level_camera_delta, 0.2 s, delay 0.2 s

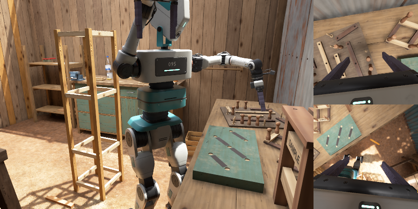R 1 -29 833, 0 100 0, -87 0 -50, 128. L 649 376 1290, 24 97 -9, -34 0 -94, 128. Base. Camera 515, 0 27 96, 100 1 0

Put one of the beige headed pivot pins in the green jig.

L504519499500500500460 B500500500
